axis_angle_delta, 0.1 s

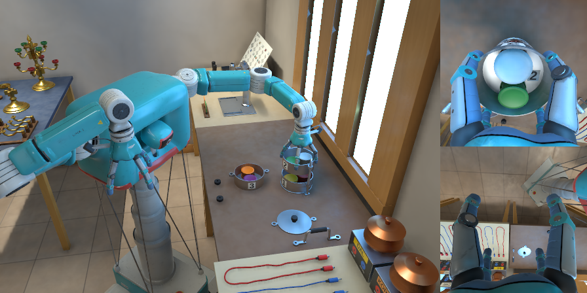R 315 -300 1161, 0 0 -100, 0 100 0, 126, tips 0 -73 123, 72 0 123, 0 72 123, -72 0 123. L 533 366 914, 0 0 -100, 97 26 0, 121, tips 0 66 124, 67 0 124, 0 -69 124, -67 0 124. Base. Camera 978 -812 1761, -49 69 -54, 83 56 -3

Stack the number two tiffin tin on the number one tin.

right position: -0.1 0.0 0.0
left position: -0.1 0.0 -2.3; rotation: -0.18 -0.95 0.27 0.1; gripper: 10.6; thumb: 0.0 -2.6 0.2; index: -4.1 0.7 0.1; middle: 0.0 3.2 0.5; ring: 4.0 0.7 0.1
base: 0.0 0.0 0.0
